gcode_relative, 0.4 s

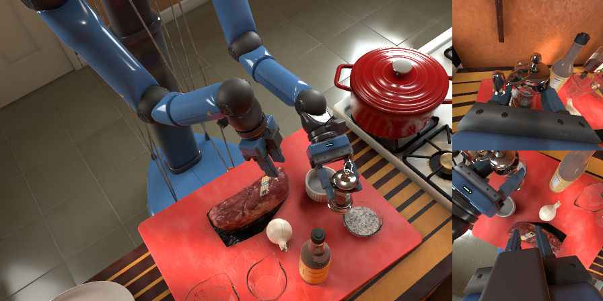R 615 5 222, 29 18 -94, 52 -85 0, 32. L 743 105 168, 89 -31 -34, -33 -94 0, 55. Camera 1044 -306 1046, -53 24 -81, 57 81 -12

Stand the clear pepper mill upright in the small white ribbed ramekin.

T1 G91 G1 X0.0 Y-0.1 Z0.0
T2 G91 G1 X-73.0 Y23.1 Z-10.8 A-0.1 B0.0 C1.0 S45.3
